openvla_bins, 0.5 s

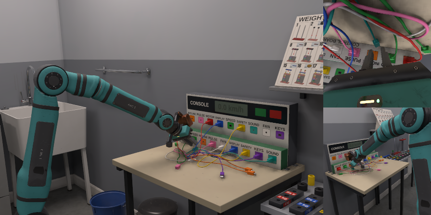R 159 181 1733, 67 55 49, -69 24 68, 22. Camera 531, -4 -98 -18

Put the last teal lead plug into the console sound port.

131 140 129 126 128 127 51
